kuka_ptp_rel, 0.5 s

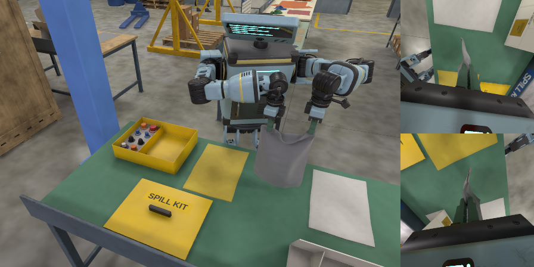R joints 108 16 -80 94 98 -101 22, 425 -27 350, -1 0 -100, -84 54 1, 5. L joints 118 23 -92 80 -74 97 117, 503 114 386, 0 -1 -100, 86 -51 0, 3. Torso joints 506. Base. Camera 1323 -366 996, -81 4 -59, 5 100 -1

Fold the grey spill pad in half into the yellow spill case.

R: PTP_REL {A1 7.43, A2 -4.98, A3 -0.69, A4 -2.71, A5 6.97, A6 -0.20, A7 7.73}
R: GRIP(3.7)
L: PTP_REL {A1 3.77, A2 2.90, A3 2.38, A4 0.20, A5 2.50, A6 5.11, A7 -7.07}
L: GRIP(0.0)
